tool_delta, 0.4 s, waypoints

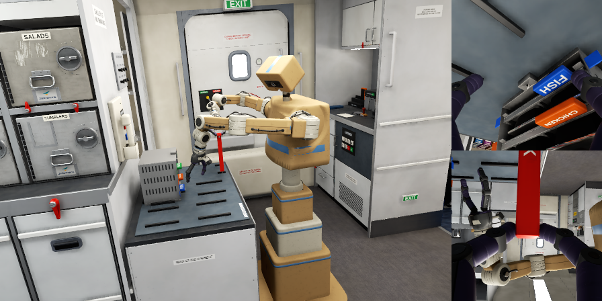R -77 444 1764, 12 50 -86, 99 0 14, 18, tips 0 -17 145, 0 17 146. L -202 593 1497, -24 95 19, -63 0 -78, 91, tips 0 54 146, 0 -54 147. Base. Camera 713, -2 30 95, 100 8 0

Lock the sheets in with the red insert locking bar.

R492480514516501510484t500532481i500455470 L500500500500500500499i500500500 B500500500
